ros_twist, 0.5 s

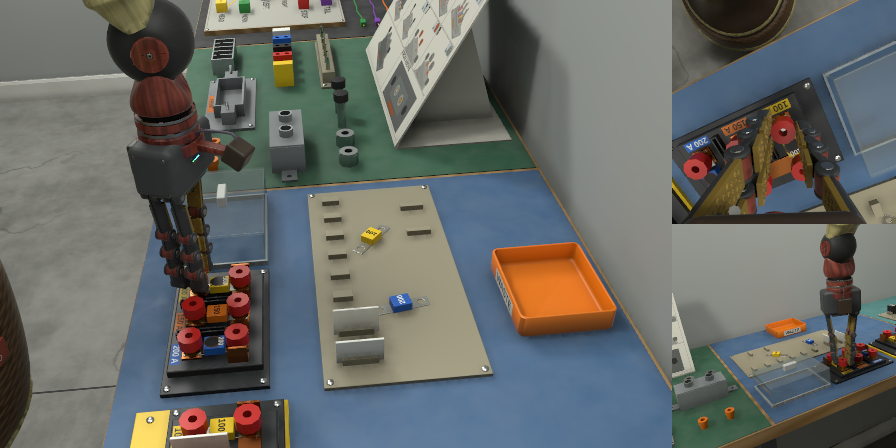R 409 129 56, 0 0 -100, 16 99 0, 23. Camera 696 -511 583, -15 81 -57, 99 15 -4

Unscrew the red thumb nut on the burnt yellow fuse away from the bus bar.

twist: {linear: {x: -0.001, y: 0.000, z: 0.001}, angular: {x: 0.00, y: 0.00, z: -0.24}}
gripper: {position: 0.038}
